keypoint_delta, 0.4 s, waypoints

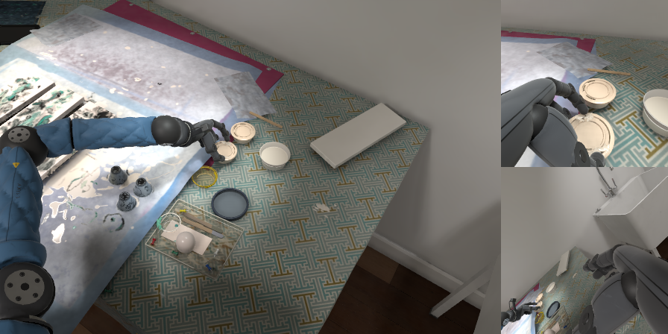R -8 639 42, -31 26 91, 95 9 30, 96, tips 17 -13 122, 29 106 124, 6 107 125, -18 107 121. L -21 890 771, 57 81 -10, -7 -7 -100, 37, tips 20 -10 118, 27 -83 119, 6 -45 63, -14 -43 56. Camera 921, 5 78 62, 100 -6 0

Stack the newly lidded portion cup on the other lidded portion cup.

R500500501 L503494499499502514497500484t501480496i499518496m500500501r500500500
